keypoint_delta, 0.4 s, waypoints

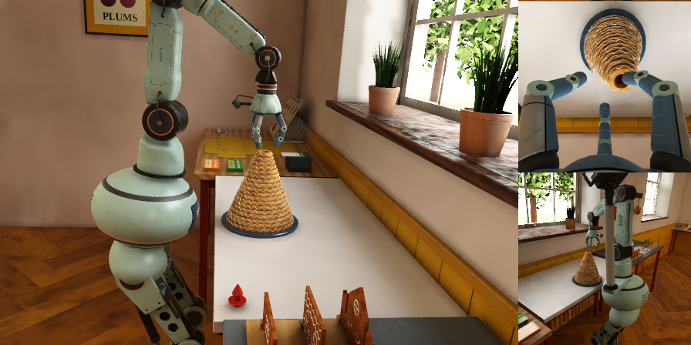R 29 273 1297, 0 100 1, 42 0 91, 58, tips 0 -37 146, 32 18 147, -32 19 146. Base. Camera 1359, 1 28 96, 100 -5 0

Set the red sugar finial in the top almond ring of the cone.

R487533361497499496501500504t500501500i500500500m500500500 B500500500
